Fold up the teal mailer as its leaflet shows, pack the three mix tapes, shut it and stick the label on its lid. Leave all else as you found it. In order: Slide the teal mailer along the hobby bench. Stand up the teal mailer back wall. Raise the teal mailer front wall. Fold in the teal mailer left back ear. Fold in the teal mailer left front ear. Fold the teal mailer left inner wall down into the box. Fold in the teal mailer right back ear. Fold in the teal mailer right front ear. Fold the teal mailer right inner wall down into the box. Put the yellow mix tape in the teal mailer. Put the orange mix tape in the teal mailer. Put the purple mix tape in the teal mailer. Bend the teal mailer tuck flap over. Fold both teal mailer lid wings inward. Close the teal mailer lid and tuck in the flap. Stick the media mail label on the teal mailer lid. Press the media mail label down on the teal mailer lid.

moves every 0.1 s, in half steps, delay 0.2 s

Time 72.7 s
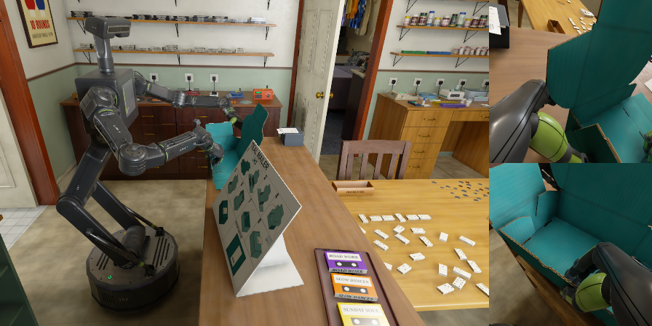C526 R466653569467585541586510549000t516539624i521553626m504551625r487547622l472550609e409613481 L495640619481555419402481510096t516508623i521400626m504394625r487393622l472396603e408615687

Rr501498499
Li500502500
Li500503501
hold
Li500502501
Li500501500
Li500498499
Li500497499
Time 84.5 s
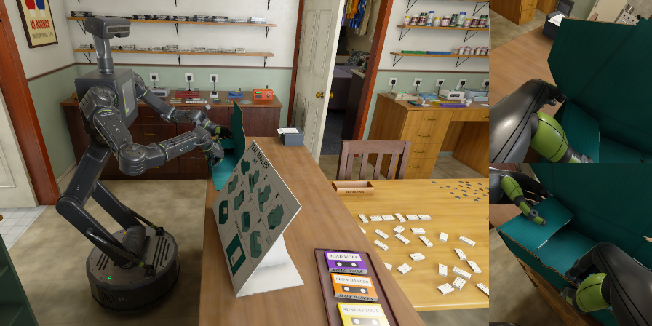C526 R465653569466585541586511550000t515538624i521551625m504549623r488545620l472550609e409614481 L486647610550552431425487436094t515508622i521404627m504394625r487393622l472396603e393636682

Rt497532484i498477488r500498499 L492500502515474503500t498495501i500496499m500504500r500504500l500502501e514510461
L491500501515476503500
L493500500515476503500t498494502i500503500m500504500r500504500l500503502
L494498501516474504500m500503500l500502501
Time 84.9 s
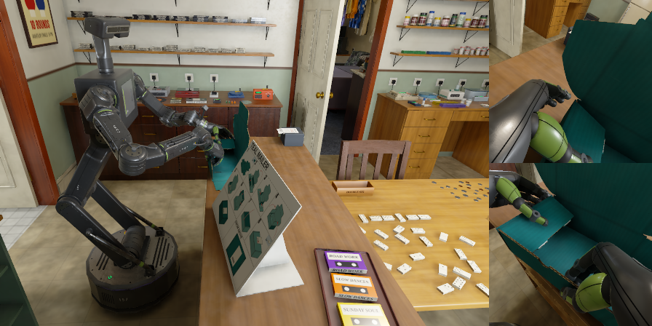C526 R465653569466585541586511550000t515538624i521552625m504549623r488545620l472550609e409614481 L484647611563558448441492420094t515507623i521399625m504397625r487397622l472398604e395640673

L493498500516476504500t499495502i500501500m501500500r500504500l500502501
L495502499514484504500t500491501i500502500m500501500l500502501
L496504498512490505500t500482501i500507501m500503500r500504500l500503502
L499504498512492505500t501467499i500515503m500508501
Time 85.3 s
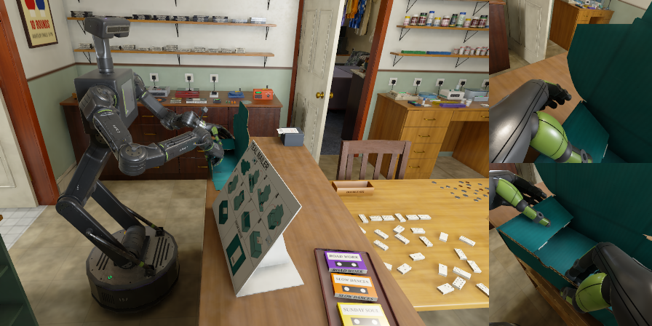C526 R465653569466585541586510550000t515538624i521552625m504549623r488545620l472550609e409614481 L482647611568565466456500410088t515504625i521401625m504400625r487401622l472401605e398641664

L499502498512492505500t500466497i500516502m500509500r500503500l500503501
L499502498512494505500t500466493i500517500m500510500r500502500l500502501
L497502499512494505500t496514499i500499498r500508500l500504502
L497504499512494505500t495530500i501489498m500499500r500503500l499500500
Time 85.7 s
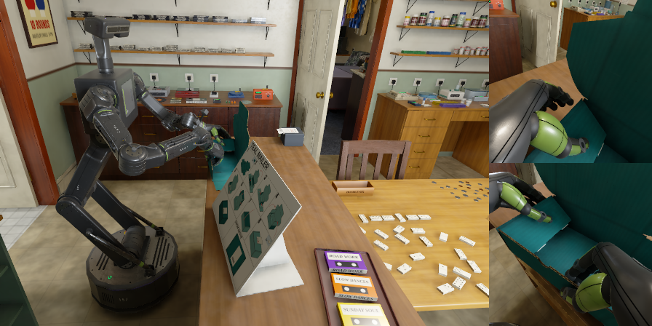C526 R466653569466585541586510550000t515538624i521552625m504549623r488545620l472550609e409614481 L482647610568569474460505408054t519480625i521415628m504407626r487405622l473405607e400641660

L496504498510494506500t494533500i501490498m500499500r500503500l500502501
L497502495510494506500t495521497i500496499
Rr501497499 L497500495510494506500t498504499i500499500r500503500l500503501
L497500495510494506500t500481501i499506501m500504500e516490484
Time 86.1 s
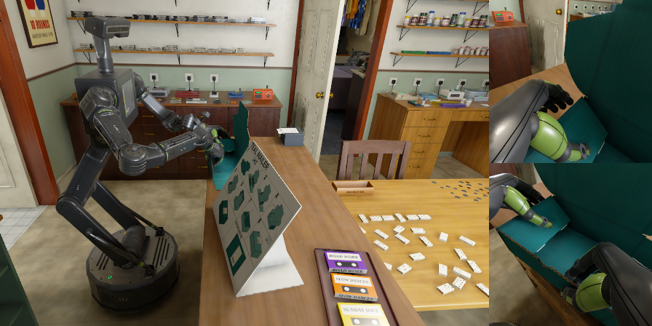C526 R466653569466585541586510550000t515538624i521552625m504549623r488545620l472550609e409614481 L482648610566573484465511407075t516500624i521410625m504411625r487410622l472408608e403639655

L497502495510494506500t501465499i500513500m500507499r500504500l500503500
L498500497511494503500t502454493i499520498m500511498l500502500
L498502497511494503500t502463491i500518498m500510499r500504500l500504500
L497502495510494506500i500520497m500512499r500506500l500505500
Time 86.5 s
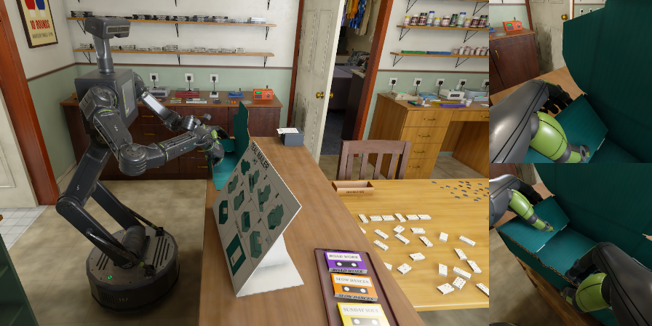C526 R466653569466585541586510550000t515538624i521552625m504549623r489545620l472550609e409614481 L481649609564577493469517407050t517482624i521417626m504416625r487414622l472412609e406638651

L496500493509496507500t498496499i500518497m500510499r500515500l500514500
L496500493t496509503i500514498m500506500r500514500l500513500
Lt495512504i500512499m500502501
L494500494500502500500t495513504i500509499m500500501
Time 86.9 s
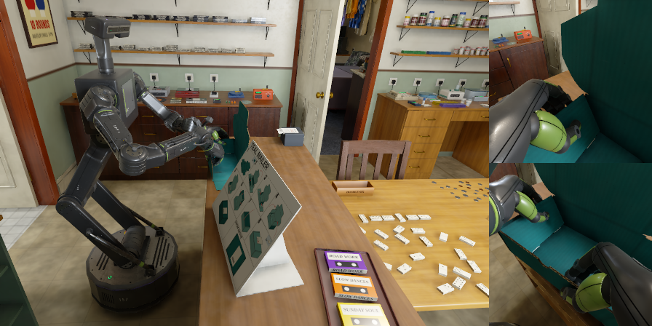C526 R466653569466585541586510550000t515538624i521551625m504549623r489544620l472550609e409614481 L481649609561579501472523407020t520460619i521420625m504429624r487425622l472423609e407636648

Lt496509502i500508500m500498501
Lt498506501i500507500m500497501
Rm501500500r500497498 Lm500498500
Lt498503500m500501499
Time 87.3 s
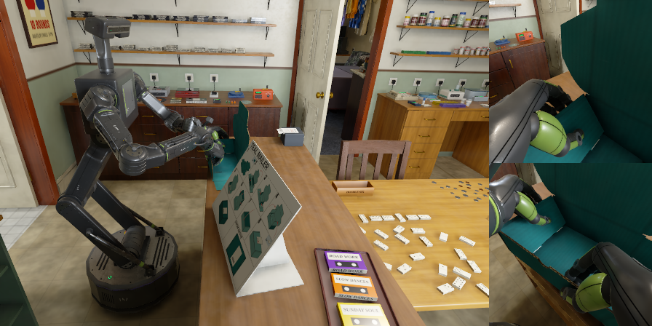C526 R466653569466585541586510550000t515538624i521552625m504549623r489544620l472550609e409614481 L481649609561579501472523407035t517473624i521419626m504427625r487431622l472429609e407637648

Lt498503500i500508499
Lm500501500
Lt498502500i500507499
L497502495500500500500t499502500
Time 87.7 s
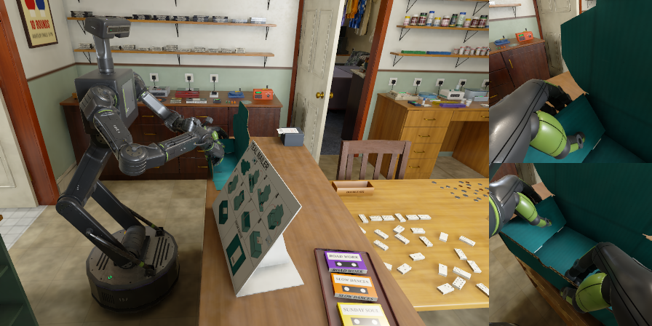C526 R466653569466585541586510550000t515538624i521552625m505550624r488544620l472550609e409614481 L481649609561579501472523407039t517477624i521418626m504427625r487431622l472429609e407637648

L492508495503496501500t499504500i500505499m500498500r500496500l500496500
L488512495504494502500t499505501i500506500m500497500r500493500l500494500
L486514496504494502500i500505500m500497500r500493500l500493500
L488512500504492502500t498495500i500502500m500502500r500501500l500501500
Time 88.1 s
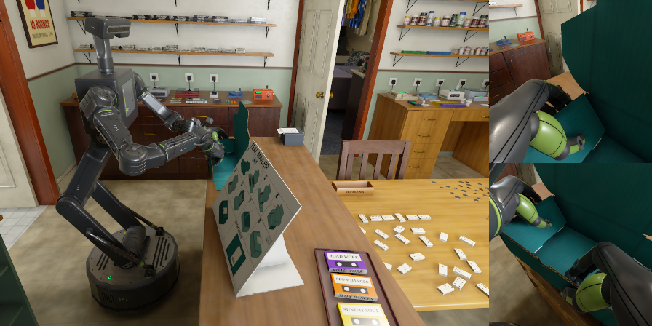C526 R466653569466585541586510550000t515538624i521552625m505550624r488544620l472550609e409614481 L480650608561579504475524406043t517480624i521418625m504426625r487429622l472427609e407637646

Ri498478488r501496497 L489512502504492502500t499483497i500508499m500506499r500503500l500503500e491510480
L489512502501494502500t500471492i499515498m500509498l500503500e485514483
L491512505t501465487i499521496m500510497
L492510507t500477491i499520496
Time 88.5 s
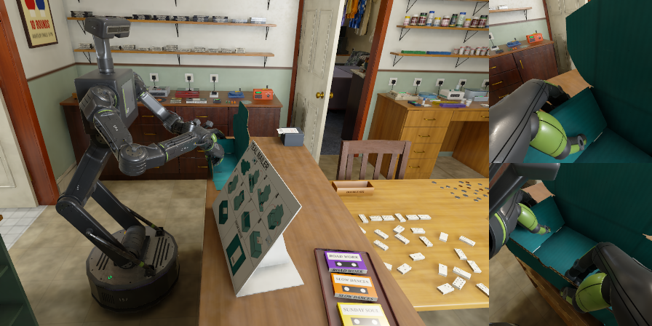C526 R466653569466585541586510550000t515538624i521552625m505550624r488544620l472550609e409614481 L478653608559580509479526406035t518474624i521420625m504428625r487427622l472425609e405639643

L491510508t499487495i500516497m500509498r500505500l500505500
L491512508t498492498i500517497
L490514511501500502500t495496499i500511498m500506499
L490518511t493497500i500512498m501504500r500502500
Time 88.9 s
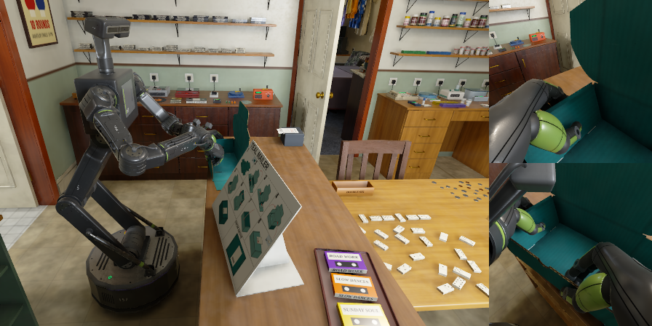C526 R466653569466585541586510550000t515538624i521552625m505550624r487544619l472550609e409614481 L477654609560580510480526405017t520461620i520425625m504433623r487429622l472427609e404640643

L488520512t491498500i500508498m501501500
Rt498531484r502495497 L488520512t490490497i500514497m500504499
Lt489482492i500517495m500506497
L494514510t495471485i499519495m500507498
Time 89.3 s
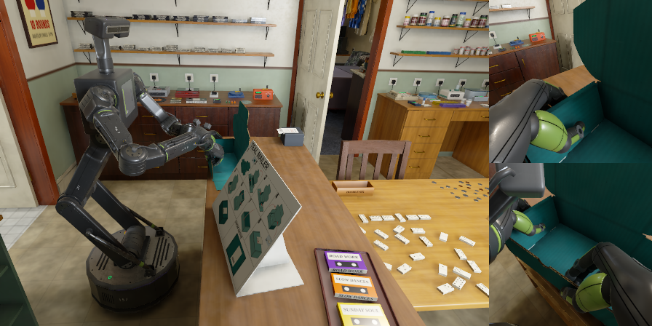C526 R466653569466585541586510550000t515538624i521552625m505550624r488544619l472550609e409614481 L475655610560579509480526406015t525463621i521429625m505436624r488433622l472430609e403641645

L494512510t495470483i499520494m500507497
L494508510
Li500521494
L497506511t495473485
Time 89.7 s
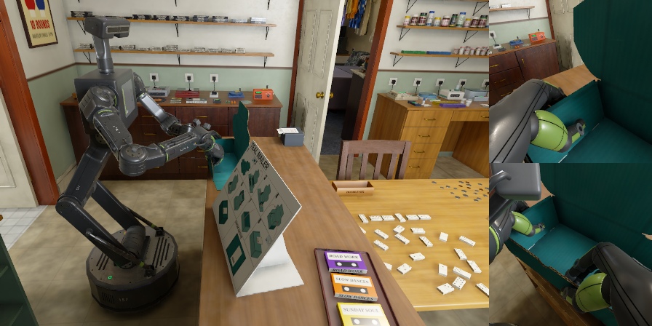C526 R466653569466585541586510550000t515538624i521552625m505550624r488544619l472550609e409614481 L475655610560580509480526406012t526460620i520429625m504437623r488433622l472430609e403641645

L496504509
L496502509
L498500508
Lt495470484i500524493m501510497r500501500l500502500e494504497
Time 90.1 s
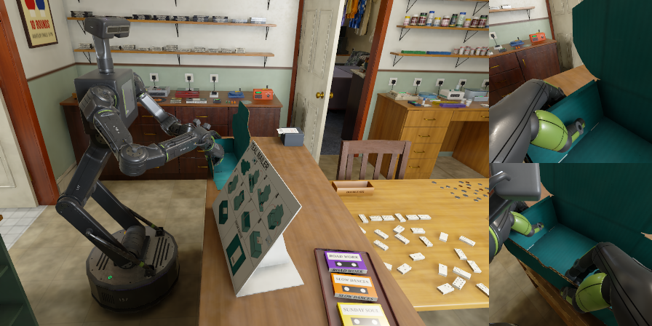C526 R466653569466585541586510550000t515538624i521552625m505550624r488545620l472550609e409614482 L475655610559580510480527406012t526459620i520429625m504437623r488433622l472430609e403641645

L500500507t495469483i500525492m501512496r500504500l500505500
hold
Li500525492m501512496r500504500l501504500
Lt499475486i500524492m501511496r500504500l501503500
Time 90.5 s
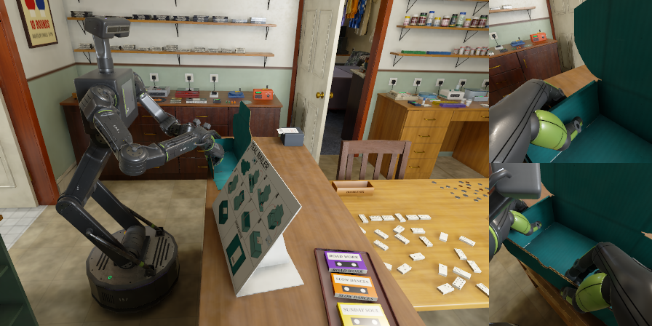C526 R466653569466585541586510550000t515538624i521552625m505550624r488545620l472550609e409614481 L475655611559580510480527406001t522453619i520433624m504441623r488436622l472435609e402641645

hold
Lt500474484m500511495l500502500
Lt500473484i500524491m500512495r500502500l500502500
Lt499478488i500520493m500511495l500502500
Rt498531485i498479489m499499500r501494496 L500508500t499485493i501516495m500508497
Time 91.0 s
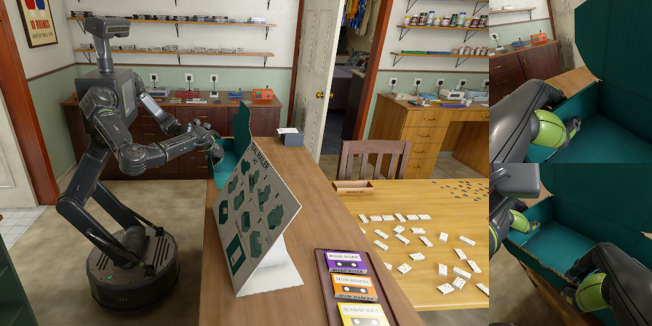C526 R466653569466585541586510550000t515538624i521552625m505550624r488545620l472550609e409614481 L475655611559580511480527406001t522453620i520434625m504442624r488440622l473438609e402641645

L500512500t498490496i501513496m500507497
L500518500t498493497i501511497m501505498
Rr502493496 L500522500t498496499i500510498
L500524500t498497500i500510498m501504499
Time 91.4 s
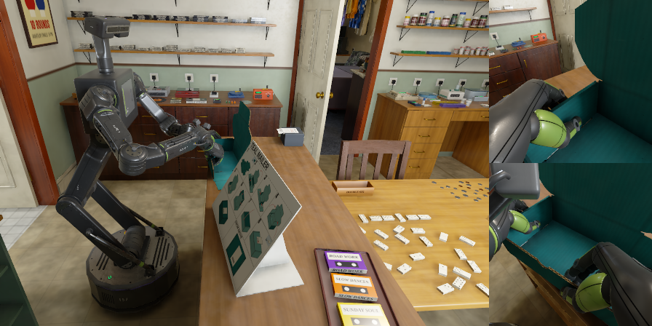C526 R465653569466585541586510550000t515538624i521552625m504550624r488545619l472550609e409614481 L475655611560579511481527406001t523454620i521433625m503442624r488442622l473440609e402642644

L500522500t496499500
L502514499i500509498
Li500508498m500503499
Lt497498499i500507498
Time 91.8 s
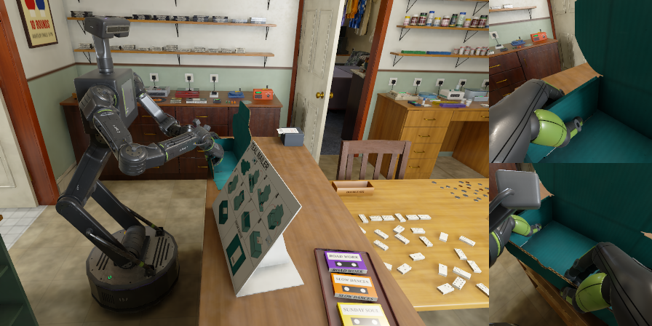C526 R465653569466585541586510550000t515538624i521552625m504550624r488545619l472550609e409614481 L474657611559580511481527406002t524455621i521434625m504443624r488442622l473440609e401642645

Lm500502499
L501506497t499499500i500503500m500501500
L501500497t500500501i500500501m501500500
L501496497t500503500i500498500m500498500r500497500l500497500
Rr502492495 L502490499t500505500i500496500m500496500r500495500l500495500
L502490499t496514501i500492499m499490500r500490500l500491500
L500492500t494515503i500492500m500490501r500491500l500491500
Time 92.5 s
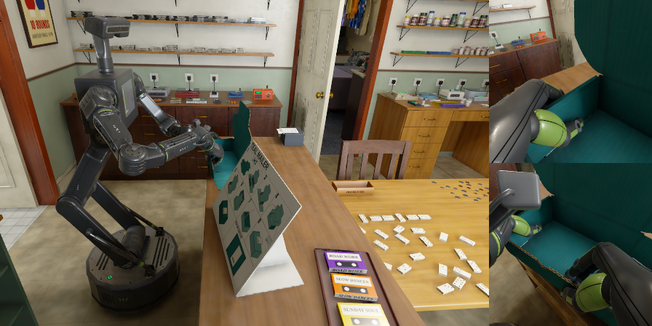C526 R466653569466585541586510550000t515538624i521551625m504550624r488544619l472550609e409614481 L474657611559580510480527406006t524457622i521431625m504441624r488440622l473438609e401642645

Lt493513502i500497500l500493500
Li500504500r500497500
Lt497504500i500506500
hold
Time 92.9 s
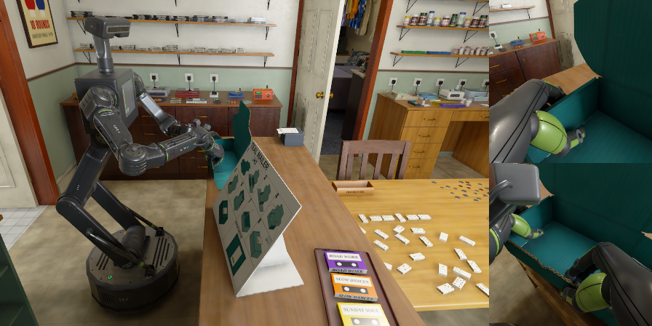C526 R466653569466585541586510550000t515538624i521551625m504550624r487544619l472550609e409614481 L475656611559580510480526406030t518473624i521425625m504430625r487430622l473428609e401642644

hold
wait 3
Rm501498499r504492495 L498498504
hold
hold
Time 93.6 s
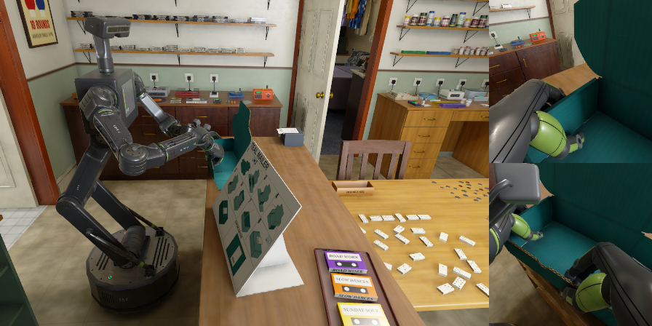C526 R466653569466585541586510550000t515538624i521551625m504550624r487544619l472550609e409614481 L475656611559580510480526406031t516476624i521430625m504430625r487429622l473427609e401642645

L498500501
L498496501498502501500t499503500i500498500m500498500r500498500l500498500
L497478502491512505500
L496458505486522511500t499505500i500496500m500495500r500496500l500496500
Rt497531485r504491494 L494448506482526513500
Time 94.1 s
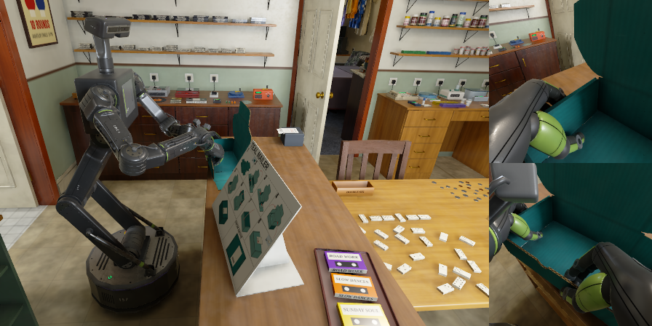C526 R466653569466585541586510550000t515538624i521551625m505550624r487544619l472550609e409614481 L474655611558581506476524406034t515478624i521428625m504429625r487428622l473426609e401642646

L494448506480528514500t500505500i500495500m500495500r500495500l500495500e510488536
L494448506480528514500
L496452505485528514500t500503500i500497500m500497500r500497500l500497500
L494464501493530511500r500498500
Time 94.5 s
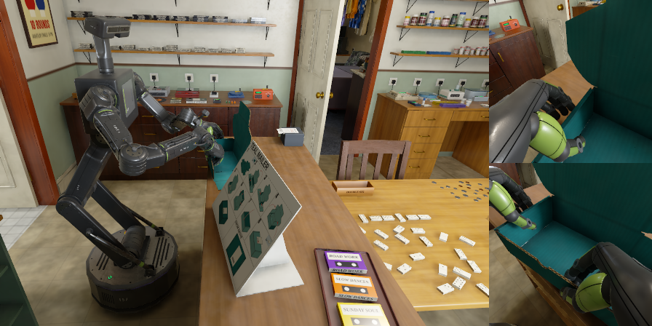C526 R466653569466585541586510550000t515538624i521551625m505550624r488544619l472550609e409614481 L473644611548586483456507411044t515483624i521423625m504423625r487423622l473421610e403640654

L494478497500532512500t500502500i500498500r500498500l500498500
L494490497507532512500
L495494499511532510500m500499500
L495494499511532510500r500499500
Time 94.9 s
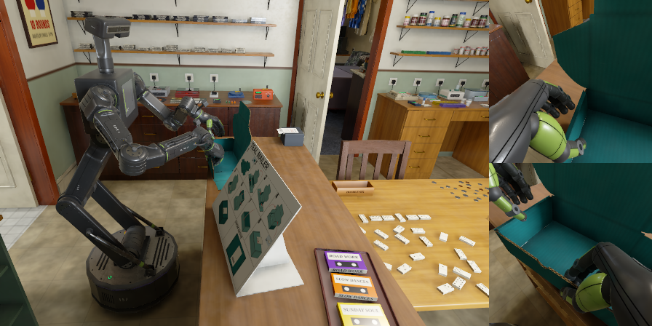C526 R466653569466585541586510550000t515538624i521551625m505550624r488544619l472550609e409614481 L472639610534590473436501423048t515485624i521421625m504422625r487421622l473419610e404638658

L496492498509532511500t500502500i500499500m500498500l500499500e513480522
L496492498510532513500m500499500r500499500
L495492499512532512500i500498500m500499500r500498500l500498500
L495492499511532510500m500499500
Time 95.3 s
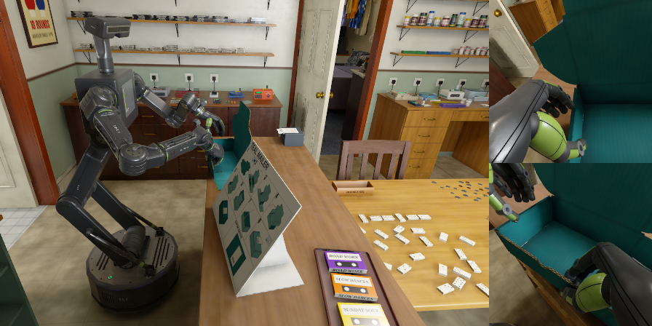C526 R466653569466585541586510550000t515538624i521551625m505550624r488544619l472550609e409614481 L470638609520594474419501441051t515486624i521420625m504420625r487420622l472418610e407634663

L497492499511532510500t500501500
L497492499509532511500m500499500
L497490499509532511500t500502500i500499500m500499500r500499500l500499500
L497492499511534510500m500499500
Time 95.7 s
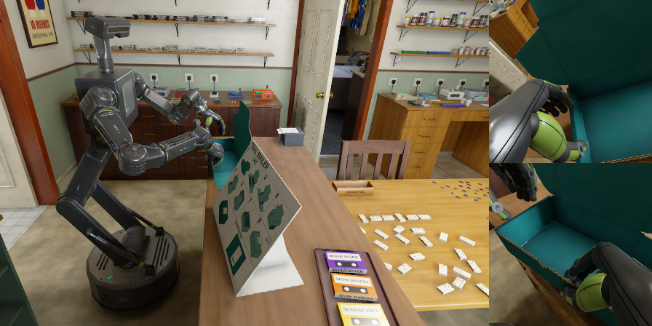C526 R466653569466585541586510550000t515538624i521551625m505550624r488544619l472550609e409614481 L469637609506597478407498462053t515487624i521419625m504419625r487418622l472416610e409630665

L497492499511534510500i500498500m500498500r500498500l500499500
L497490499512532512500r500499500
L500492500511530510500
L499510498506518506500
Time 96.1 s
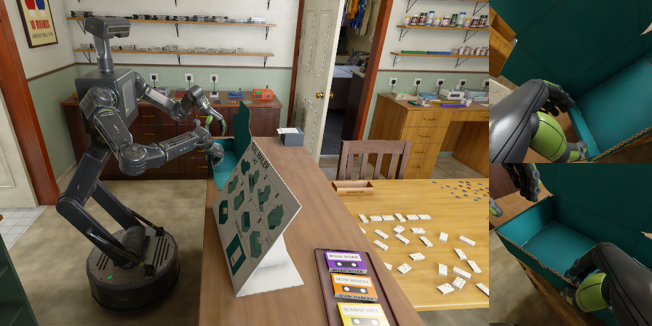C526 R466653569466585541586510550000t515538624i521551625m505550624r488544619l472550609e409614481 L469635609495599485402493483056t514489624i521418625m504418625r487417622l472415610e411627667

L498528501
L497536502
L499534503500500500500
L498524501
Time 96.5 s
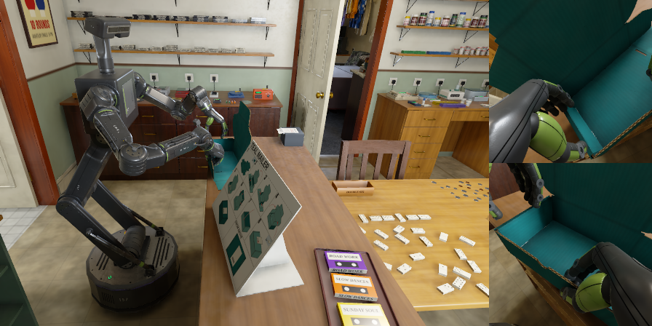C526 R466653569466585541586510550000t515538624i521551625m505550624r488544619l472550609e409614481 L469639609491599490401490494056t514489624i521417625m504418625r487417622l472415610e411627668

Rt498531484 L494516501500502504500
L491494505499516505500m499496503
L493472509499528505500t501501501m499496504r500499500l500499500e506478522
L498466504498534501500m500497503
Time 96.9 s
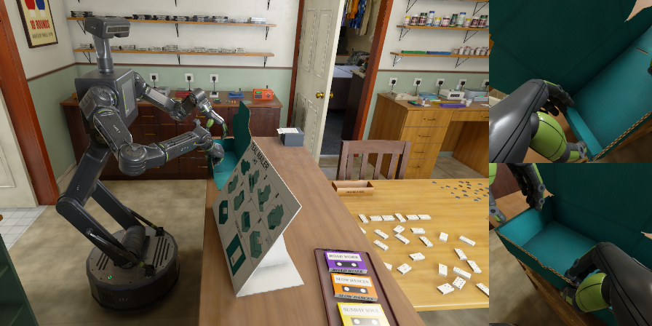C526 R466653569466585541586510550000t515538624i521551625m505550624r488544619l472550609e409614481 L469640609491599491400490499056t515489624i521417625m504418624r487417622l472415610e411627669

L500472493499536498500t500501500i500499500m500499500
L501486486500536496500t500501500m500501499
L504494484501536495500i500498500m500500499r500499500l500499500
L506498483501536495500t500501500i500499500
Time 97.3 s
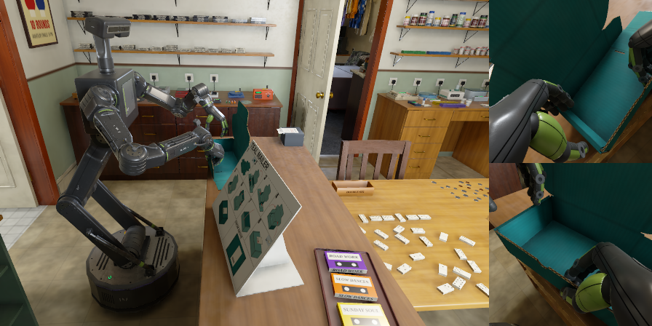C526 R466653569466585541586510550000t515538624i521551625m505550624r488544619l472550609e409614481 L469635608489599493404491525059t515490624i521416625m504415626r487416622l472414610e412623672

Rt498531485m500497498 L506498483500536496500t500501500i500499500r500498500l500499500
L506498483500536496500t500501500
L508498482500536496500t500502500i500499500m500499500l500499500
L508498482500536496500i500499500r500499500
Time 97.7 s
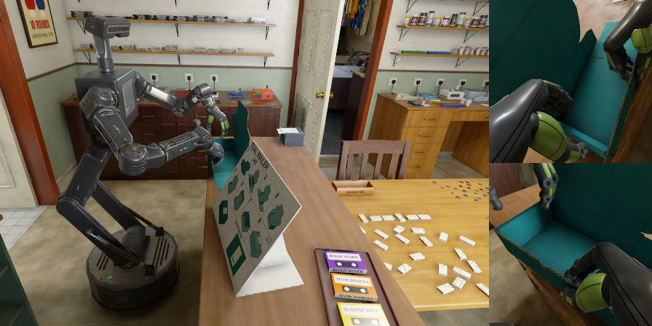C526 R466653569466585541586510550000t515538624i521551625m505549623r488544619l472550609e409614481 L470635604491600496412494547061t515491624i521415625m504415626r487415622l472413609e413622672

L508498482500536496500t500502500i500498500m500498500r500499500l501499500
L509498481499536494500
L511498480500536493500r500498500l500499500
L511498480501536495500t500501500i500499500
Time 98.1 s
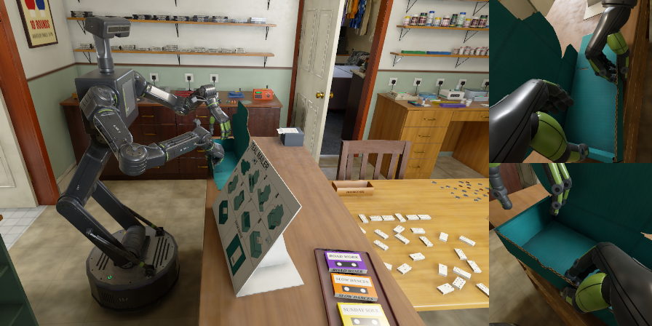C526 R466653569466585541586510550000t515538624i521551625m505549623r488544619l472550609e409614481 L473635600494600499430497572064t515493624i521414625m504413626r487413622l473411609e415619670

L511498480500536496500t500502500i500499500m500499500l500499500
L511498480500534496500i500499500
L512498481501532495500t500501500
L507498489500522496500l500499500
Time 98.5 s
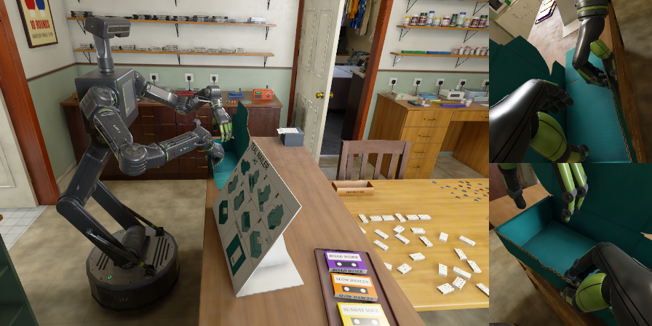C526 R466653569466585541586510550000t515538624i521551625m505549623r488544619l472550609e409614481 L476635595498600500452499588067t515494624i521413625m504413626r487412622l473410609e419616665

hold
hold
hold
R496504500497502506500 L498498501
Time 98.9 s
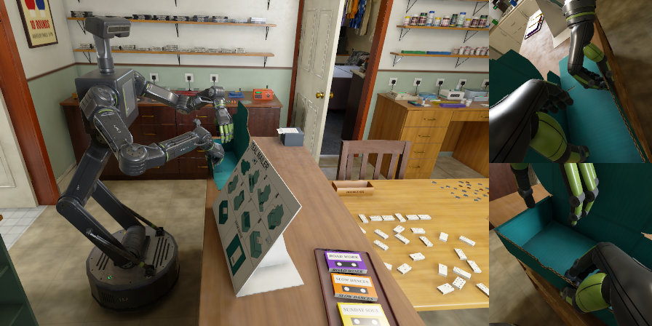C526 R466653569466585541586510550000t515538624i521551625m505549623r488544619l472550609e409614481 L477635593500600500461500592067t515495624i521412625m504412626r487412622l473410609e420615664

R496502500495502512500
R497498502495500515500
R497496502495500515500
R494496506496506509500t499532485r503491495 L497496502500506500500
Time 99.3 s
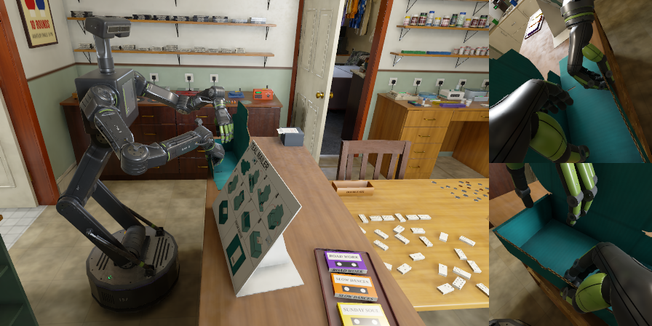C526 R466653569461583539585517550000t515538624i521551625m505550623r488544619l472550609e411613483 L477635593500600500460500592067t515495624i521412625m504412626r487412622l473411609e420615664

R491498508498512504500 L496496505500512500500
R487498510501514502500m500498499r503489494 L498498504500514500500
R487498510501516502500 L498498504500514500500
R489500509499516503500 L498498504500514500500
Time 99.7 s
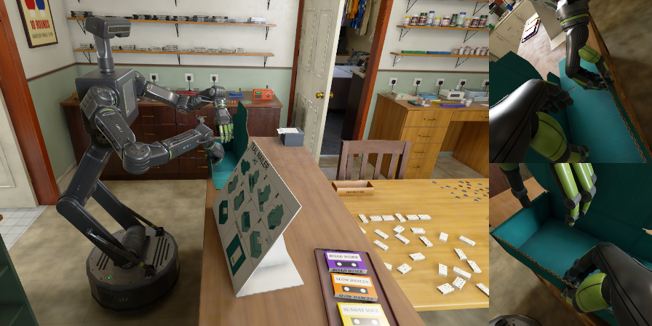C526 R464652570461582542588520544000t515537624i521550625m505550623r487545619l472550609e411613482 L477635594500600501467499594067t515495624i521412625m504412626r487412622l473411609e420615663

R490500511499514503500t500533484i498480490r501494496 L499498503500514500500
R490498511500514500500r500495496 L499498503498514501500
R489498509500516500500 L498498504500514500500
R489498509499516503500i499481490r500495496 L498498504500514500500
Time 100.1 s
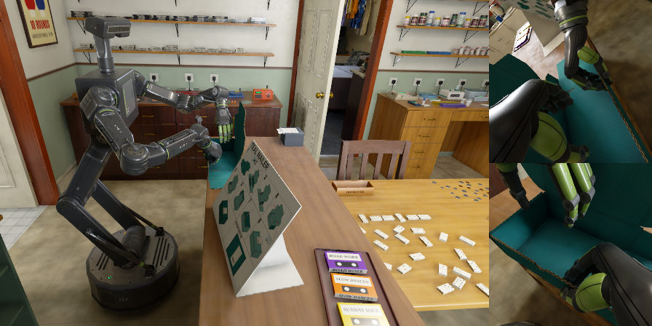C526 R463652572464582545591520535000t515537624i521551625m505550623r490546620l472550609e410613482 L477635594500600501476499597067t515495624i521412625m504412626r487412622l473411609e421614662

R490498511499514503500 L498498504500514500500
R488498512500514500500e502498499 L498498504500514500500
R488498512500516500500 L499498503500514500500
R489496509500516500500 L498498501500514500500
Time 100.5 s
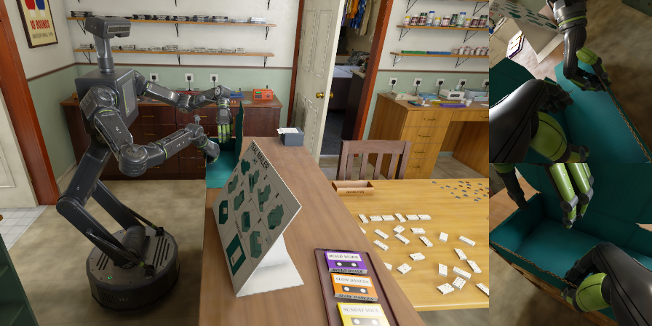C526 R461653574470582549595521524000t514538624i520551625m505551624r489548619l472550609e409614481 L477635594500600501488499599067t515495624i521412625m504412626r487412622l473411609e422612661

R489498509500514500500 L498496501499514498500
R490498511500514500500 L498498504500514500500
R490498511501514502500 L498498504500514500500
Rt502532484i499482491r501493496
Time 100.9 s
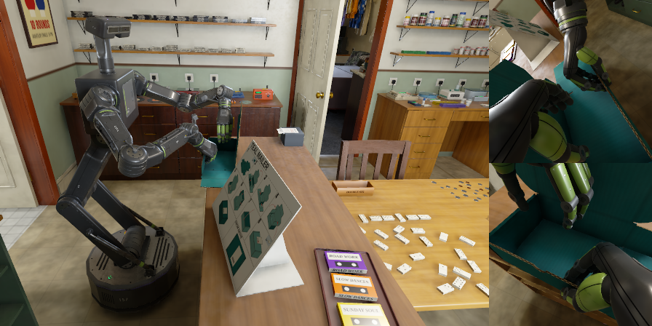C526 R460652576476582552597520513000t514538624i520551625m505551624r489548619l472550609e408615481 L477635594500600501499499600067t515495624i521412625m504412626r487412622l473411609e423611659

hold
hold
R499498503500502500500r500494496
L497504502
R497498502 L494530506500494500500
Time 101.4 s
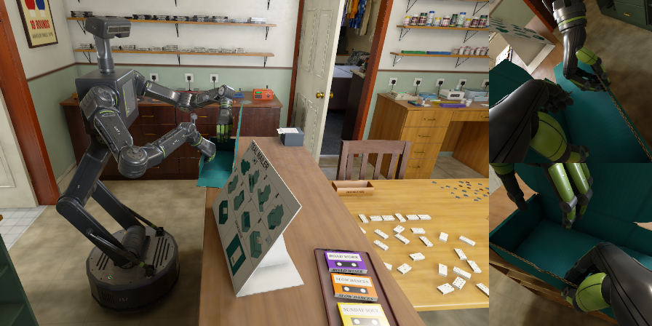C526 R459652577477582553597521509000t514538624i520551625m505551624r489548619l472550609e408616482 L477635594500600501502499600067t515495624i521412625m504412626r487412622l473411609e423610659

L493560511500488500500
L492576514500486500500
R497498502t501524490i499486494r501495497 L494576513500486500500
Rt500509497i500495498m500499499r500498499 L494566510500490500500
